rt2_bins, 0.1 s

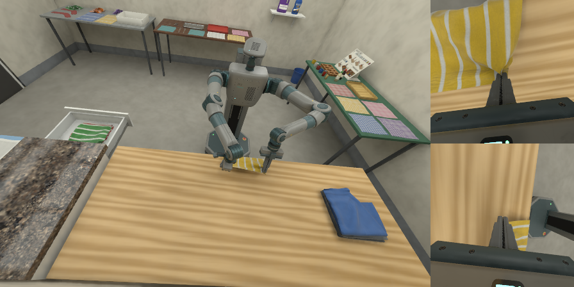R 737 -128 883, -27 -12 -96, -96 4 26, 2. L 733 148 885, 34 -1 -94, 2 100 0, 3. Base. Camera 1277 -220 1752, -63 3 -77, -8 99 11

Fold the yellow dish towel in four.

0 129 128 128 128 129 128 249 129 128 128 128 128 128 255 128 128 128
